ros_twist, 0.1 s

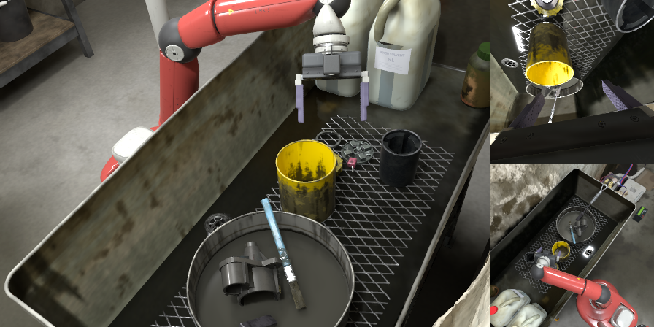R 533 -4 221, 32 -59 -74, 89 46 1, 110. Camera 861 -663 852, -46 53 -71, 82 55 -12

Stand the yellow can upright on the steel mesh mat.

twist: {linear: {x: -0.002, y: 0.014, z: 0.034}, angular: {x: 0.00, y: 0.00, z: 0.00}}
gripper: {position: 0.110}
